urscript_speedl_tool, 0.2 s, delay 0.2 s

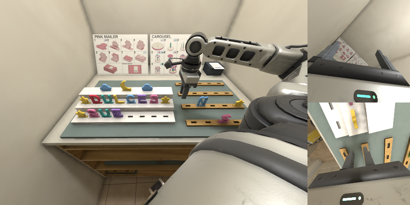R 138 304 374, -1 100 0, 0 0 100, 28. L -323 -328 196, -9 14 99, 81 -56 16, 110. Base. Head -38 44. Camera 435, 0 69 72, 100 0 0

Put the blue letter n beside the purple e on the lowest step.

speedl(in_tool([-0.206, 0.038, 0.030, 0.00, 0.00, 0.00]), a=5) # right
rq_move(191) # right
speedl(in_tool([0.000, 0.000, 0.000, 0.00, 0.00, 0.00]), a=5) # left
rq_move(0) # left
set_base([0.000, 0.000, 0.00])
set_head([0.00, 0.00])
